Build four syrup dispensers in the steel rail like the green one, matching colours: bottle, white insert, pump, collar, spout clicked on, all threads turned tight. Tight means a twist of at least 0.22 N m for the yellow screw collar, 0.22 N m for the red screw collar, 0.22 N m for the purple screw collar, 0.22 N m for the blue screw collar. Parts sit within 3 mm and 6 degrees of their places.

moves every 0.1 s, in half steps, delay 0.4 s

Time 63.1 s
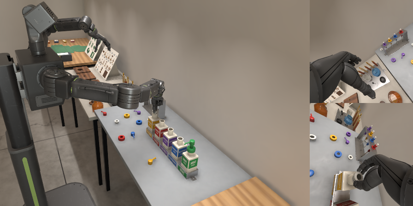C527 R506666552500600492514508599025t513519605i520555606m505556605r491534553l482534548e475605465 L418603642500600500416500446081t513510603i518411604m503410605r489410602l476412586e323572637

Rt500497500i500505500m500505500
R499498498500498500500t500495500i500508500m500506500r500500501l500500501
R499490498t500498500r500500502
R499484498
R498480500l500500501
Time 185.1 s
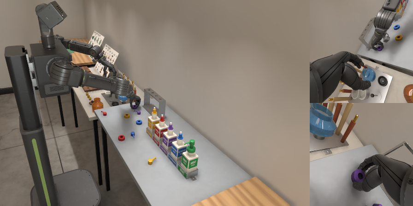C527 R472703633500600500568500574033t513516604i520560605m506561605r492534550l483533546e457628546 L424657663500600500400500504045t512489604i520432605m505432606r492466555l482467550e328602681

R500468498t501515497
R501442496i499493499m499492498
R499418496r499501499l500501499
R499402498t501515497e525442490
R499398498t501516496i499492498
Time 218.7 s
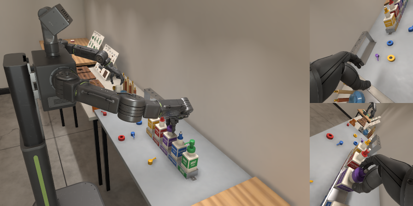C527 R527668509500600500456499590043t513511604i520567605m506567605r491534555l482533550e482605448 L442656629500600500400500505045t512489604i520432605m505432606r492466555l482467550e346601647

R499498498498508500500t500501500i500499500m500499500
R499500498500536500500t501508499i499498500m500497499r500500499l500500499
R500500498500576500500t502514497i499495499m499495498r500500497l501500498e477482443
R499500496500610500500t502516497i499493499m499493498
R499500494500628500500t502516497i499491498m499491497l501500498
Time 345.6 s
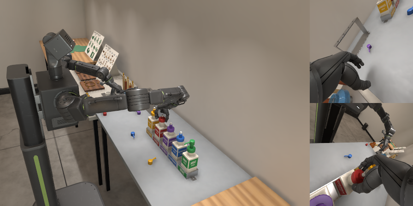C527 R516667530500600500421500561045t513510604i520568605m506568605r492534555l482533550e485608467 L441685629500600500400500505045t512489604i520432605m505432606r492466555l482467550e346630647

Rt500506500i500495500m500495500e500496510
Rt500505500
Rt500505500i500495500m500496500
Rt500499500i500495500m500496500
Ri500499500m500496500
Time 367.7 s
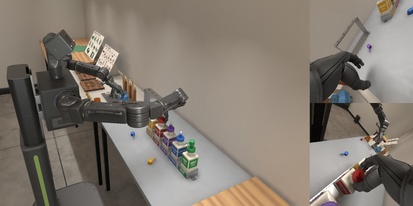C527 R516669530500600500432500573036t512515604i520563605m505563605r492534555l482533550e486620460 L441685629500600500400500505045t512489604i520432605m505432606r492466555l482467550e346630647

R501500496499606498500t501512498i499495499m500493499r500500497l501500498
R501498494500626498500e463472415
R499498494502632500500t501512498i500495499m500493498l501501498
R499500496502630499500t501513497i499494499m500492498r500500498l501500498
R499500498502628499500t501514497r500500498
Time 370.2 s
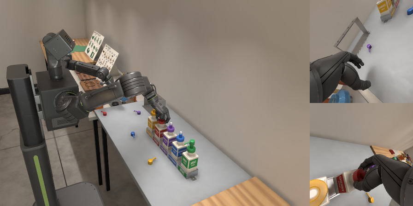C527 R516669529500600500590500456032t512517604i520561605m506563605r492535547l482535543e479592472 L441685629500600500400500505045t512489604i520432605m505432606r492466555l482467550e346630647

R500500498500452500500t500495500i499505500m500504500r500500501l500500501
R500498498500412500500i499505500m500503500r500498503l501498503e500530412
R500500500502382500500i500503500r500499505l500498504e505570374
R500498498502370500500t500499500r500499503l500499502e503606357
R501498496502368500500r500500502l500500501e496612371
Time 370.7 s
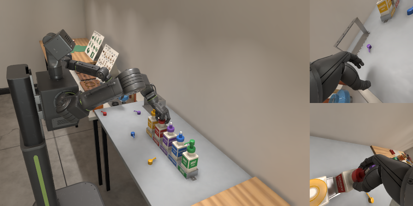C527 R516669529500600500592500460039t512514604i520564605m506566605r492535547l482535543e478590471 L441685629500600500400500505045t512489604i520432605m505432606r492466555l482467550e346630647

R503498495502368499500r500500502l500500501
R502498499502370499500
R502496500502372499500
R501496502504372499500r500500502l501500501
R501496502504370501500l501500501
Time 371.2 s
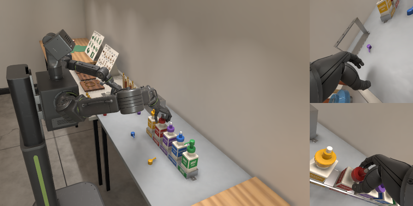C527 R516669529498600499590502544045t512510604i520568605m506568605r492534552l482533546e478608446 L441685628500600500400500505045t512489604i520432605m505432606r492466555l482467550e346630647

R500498502504368501500r500500502
R497498503504366501500l500500501e536538564
R495498503504366501500l500500502e539524585
R495496503504370501500
R496496501502406500500e526504580
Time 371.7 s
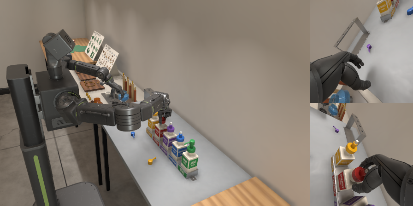C527 R517669529500600498517502599045t512510604i520568605m506568605r492534555l482533548e479616444 L441685629500600500400500505045t512489604i520432605m505432606r492466555l482467550e346630647

R496498501502448500500
hold
hold
hold
R500498500498500500500
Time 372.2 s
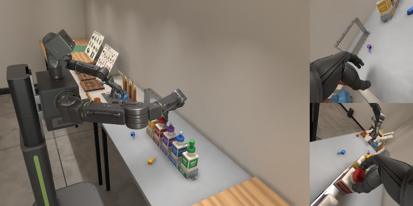C527 R516669530500600500435500576045t512510604i520568605m506568605r492534556l482533550e485620459 L442685629500600500400500505045t512489604i520432605m505432606r492466555l482467550e346630647

R501498502t500503500i500497500m500497500
R501498502498502500500t500505500i500495500m500495500
Ri500495500m500495500
Rt500505500i500495500m500494500
Rt500504500i500495500m500495500
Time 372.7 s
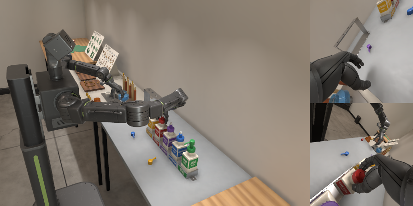C527 R516669530500600500432500573045t512510604i520568605m506568605r492534556l482533550e486619460 L441685629500600500400500505045t512489604i520432605m505432606r492466555l482467550e346630647

Rt500499500i500495500m500494500
R499498498500508500500t501505500i500497500m500497499
R500498498500540500500t502518496i499493498m499493497r500500498l500500498
R501500496500576498500t503530491i498489497m499489495
R501500496500604498500t503530490i498487496m499487495r500500497l501500498e471482421
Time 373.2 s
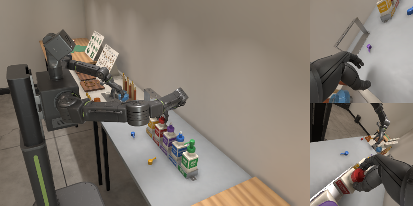C527 R517669530500600499432500574035t512515605i520562606m506562606r492534556l482533550e486619461 L441685629500600500400500505045t512489604i520432605m505432606r492466555l482467550e346630647

R499498496502614499500t503530490i498484496m500484494l501501498
R501498496502616499500r500500498
R499500498502616499500r500500498l500500498e471458456
R499500498502614500500r500500498l500500498e478462472
R497500497502614500500
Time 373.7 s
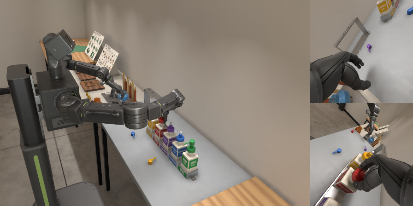C527 R517669530500600498470502595031t513518604i520561605m505561605r492534553l482533548e482617449 L441685629500600500400500505045t512489604i520432605m505432606r492466555l482467550e346630647

R499500498502614500500i498485496m499484495r500500498l500500498
R500498498502610499500
R500498498503578497500
R500498498501542496500r500501498l500501499
R500498498500514498500
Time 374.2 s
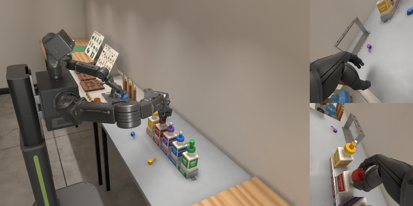C527 R517669530499600499552502585031t512517604i520560605m506561605r492534551l482534545e477609443 L441685629500600500400500505045t512489604i520432605m505432606r492466555l482467550e346630647

hold
hold
R499500498500526500500
R499500498500552500500r499501499l500501499
R499500498500574500500
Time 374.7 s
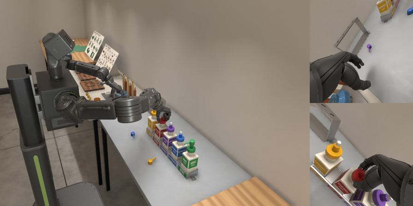C527 R517669530500600500583500556031t512517604i520560605m506561606r492535548l482534544e478607445 L441685629500600500400500505045t512489604i520432605m505432606r492466555l482467550e346630647

R499500498500574500500e516482553
R499500498500554498500
hold
hold
hold
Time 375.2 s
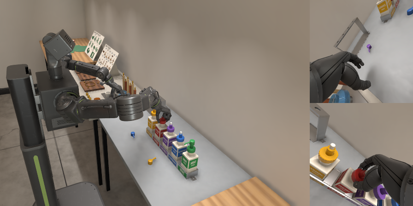C527 R517669529500600500596500529031t512517604i520560605m506561606r491535547l482535543e480605451 L441685629500600500400500505045t512489604i520432605m505432606r492466555l482467550e346630647

hold
R499500498500526500500
R497500497500552500500e508478553
R497500497500574500500t505529490m499484494r500501500e504456579
R496500499500574500500e497442590
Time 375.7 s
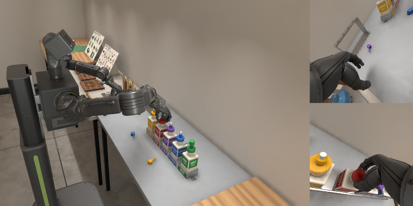C527 R517669529500600500599500512031t512517604i520560605m506561606r491535547l482535543e480604454 L441685629500600500400500505045t512489604i520432605m505432606r492466555l482467550e346630647

R499498498498554500500
hold
hold
hold
hold
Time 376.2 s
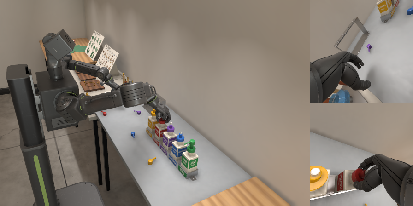C527 R517669529500600500596500473031t512517604i521560605m506561606r491536547l482536543e481596467 L441685629500600500400500505045t512489604i520432605m505432606r492466555l482467550e346630647

R499500498
Rt504523494i498489498m499488496
R499500498500502498500t501508499i499496499m500496499e496490509
R499500496500504498500t500499500i500501500m500501500e495486513
Rt499499500i500501500
